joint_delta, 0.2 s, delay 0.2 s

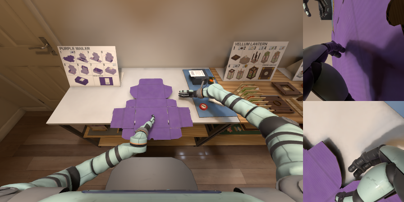R joints 45 51 -52 69 128 -48 98, 577 -203 879, 20 97 -10, 33 -17 -93, 39, tips 13 14 104, 18 65 105, 4 65 105. L joints 12 20 -58 111 -12 -77 34, 384 46 802, 55 38 -74, -66 74 -12, 81, tips 12 31 89, 18 -110 89, 4 -111 91. Torso joints 291. Base. Head 0 49. Camera 110 -1 1411, 60 0 -80, 0 -100 0

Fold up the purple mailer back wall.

R493412553407588430422501t500500500i500500500m500500500 L484509459460308560593500t502500500i499500501m500500500 B500500500
